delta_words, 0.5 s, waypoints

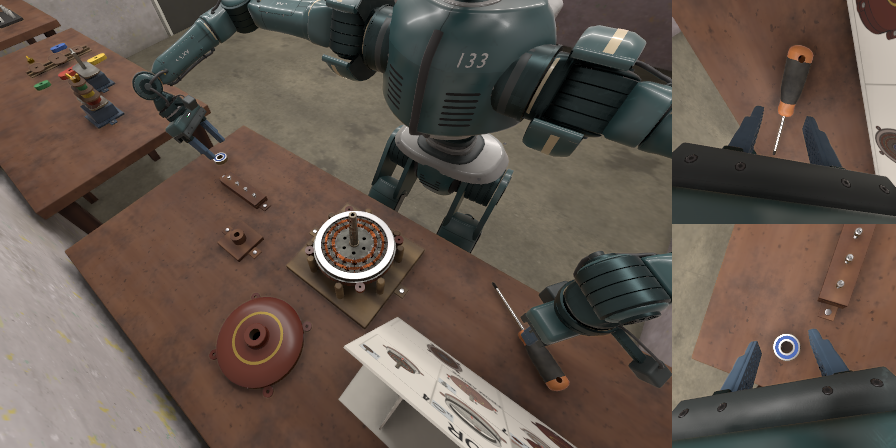R -394 569 682, 46 89 -8, -17 0 -99, 60. L 304 547 142, 11 99 5, -96 12 -25, 50. Base. Camera 623, -7 82 57, 100 8 0

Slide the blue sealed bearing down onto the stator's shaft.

R left 3 down 34 away 1 B500500500
